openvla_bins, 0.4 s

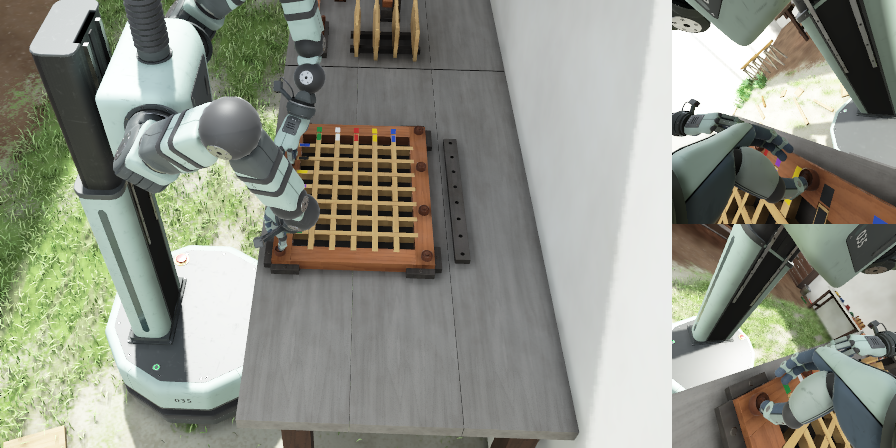R -123 30 1431, -4 66 75, -40 -70 59, 33, tips 13 16 104, 20 62 105, 5 62 106, -8 34 55. L -115 -149 1583, -1 65 76, 46 -68 58, 32, tips 12 -17 105, 20 -62 106, 5 -61 105, -9 -34 55. Base. Camera 1160, 1 -65 -76

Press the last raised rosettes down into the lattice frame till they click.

126 131 135 128 131 127 103 128 128 128 128 128 128 128 128 128 128 128 128 127 135 133 127 128 128 101 128 128 128 128 128 128 128 128 128 128 128 128 128 128 128
